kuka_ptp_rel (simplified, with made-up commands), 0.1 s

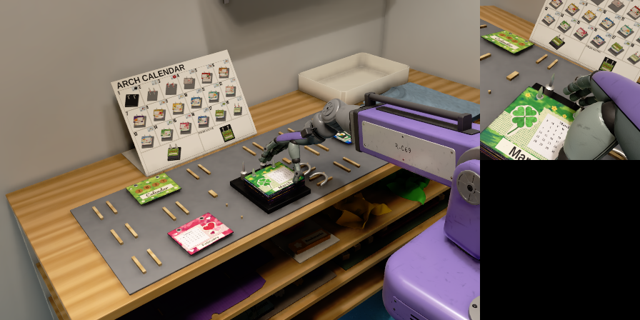R joints 14 79 9 40 -48 -30, 638 -22 79, 6 37 -93, 99 5 9, 93, tips 16 -16 119, 21 109 115, 4 112 120, -13 111 116, -28 107 95. Torso joints 687. Base. Camera -208 730 785, 69 -51 -51, -62 -78 -6

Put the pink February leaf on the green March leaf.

PTP_REL {A1 -1.31, A2 1.08, A3 -1.4, A4 -1.26, A5 -0.05, A6 2.22}
